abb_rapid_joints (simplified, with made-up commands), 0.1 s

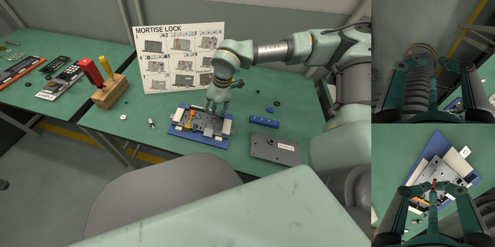R joints 99 52 -107 119 -118 93 64, 426 -247 77, 0 0 -100, -90 43 0, 10, tips 0 -13 146, 11 7 146, -12 7 146. L joints 110 89 -96 129 -125 126 16, 301 427 170, 0 0 -100, 94 33 0, 41, tips 0 21 147, 18 -11 147, -37 -22 146. Torso joints 317. Base. Camera 93 -20 540, 54 -17 -82, -29 -96 0
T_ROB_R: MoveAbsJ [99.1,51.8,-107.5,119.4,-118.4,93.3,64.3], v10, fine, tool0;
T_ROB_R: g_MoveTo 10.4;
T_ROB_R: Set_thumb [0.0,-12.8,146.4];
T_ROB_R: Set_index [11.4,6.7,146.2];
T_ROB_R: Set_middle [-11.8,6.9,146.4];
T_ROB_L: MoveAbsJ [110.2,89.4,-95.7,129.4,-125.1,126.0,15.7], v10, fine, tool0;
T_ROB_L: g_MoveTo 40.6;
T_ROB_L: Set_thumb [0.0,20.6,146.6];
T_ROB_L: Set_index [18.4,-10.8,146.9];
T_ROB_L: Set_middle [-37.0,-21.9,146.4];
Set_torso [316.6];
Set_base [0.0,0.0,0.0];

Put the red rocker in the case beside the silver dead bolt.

T_ROB_R: MoveAbsJ [93.4,46.8,-103.0,121.0,-121.9,94.7,92.1], v300, fine, tool0;
T_ROB_R: g_MoveTo 0.0;
T_ROB_R: Set_thumb [0.0,-9.9,145.2];
T_ROB_R: Set_index [7.9,4.8,144.2];
T_ROB_R: Set_middle [-8.2,5.0,144.1];
T_ROB_L: g_MoveTo 40.5;
T_ROB_L: Set_thumb [0.0,20.5,146.6];
T_ROB_L: Set_index [19.1,-10.8,147.2];
T_ROB_L: Set_middle [-37.1,-22.0,146.3];
